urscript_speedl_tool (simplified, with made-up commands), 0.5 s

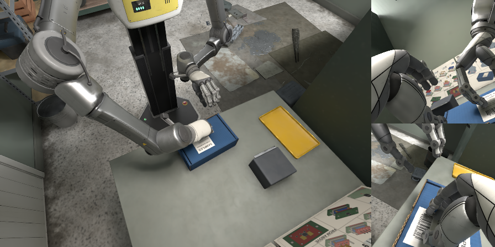R 23 675 362, -8 96 28, 89 -6 45, 26, tips 15 30 134, 25 72 136, 7 72 135, -11 72 131. L 70 618 463, 33 61 -72, -36 78 51, 56, tips 13 -15 134, 25 -87 135, 6 -87 135, -11 -87 131. Base. Camera 766, -3 86 51, 100 3 0

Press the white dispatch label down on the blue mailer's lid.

right: speedl(in_tool([-0.018, 0.000, 0.011, 0.00, -0.04, 0.00]), a=5)
right: rq_move(191)
right: set_thumb([0.000, 0.000, 0.000])
right: set_index([0.000, 0.000, 0.000])
right: set_middle([0.000, 0.000, 0.000])
right: set_ring([0.000, 0.000, 0.000])
left: speedl(in_tool([0.000, 0.000, 0.000, 0.00, 0.00, 0.00]), a=5)
left: rq_move(118)
left: set_thumb([0.000, 0.000, 0.000])
left: set_index([0.000, 0.000, 0.000])
left: set_middle([0.000, 0.000, 0.000])
left: set_ring([0.000, 0.000, 0.000])
set_base([0.000, 0.000, 0.000])
